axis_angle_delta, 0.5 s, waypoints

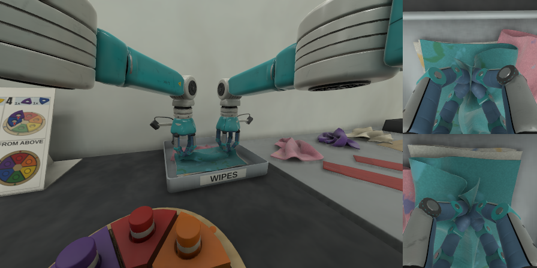R 634 -133 49, 1 0 -100, -85 53 -1, 4, tips 0 -12 121, 5 0 120, 0 6 121, -6 0 120. L 603 24 51, 5 1 -100, 53 85 4, 4, tips 0 10 120, 7 0 119, 0 -8 120, -9 0 121. Base. Camera 171 -6 239, 96 -6 -27, -7 -100 0

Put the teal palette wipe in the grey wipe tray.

right position: 0.1 0.0 -0.5; rotation: 0.15 -0.98 -0.16 1.9; gripper: 0.0; thumb: 0.0 1.2 -0.7; index: -1.6 0.0 -1.1; middle: 0.0 -1.9 -1.3; ring: 1.7 0.0 -1.1
left position: 0.0 0.0 -0.5; rotation: 0.13 -0.99 0.10 0.7; gripper: 0.0; thumb: 0.0 -1.0 -0.6; index: -1.6 0.0 -1.0; middle: 0.0 1.6 -1.1; ring: 1.7 0.0 -1.2
base: 0.1 0.0 0.0
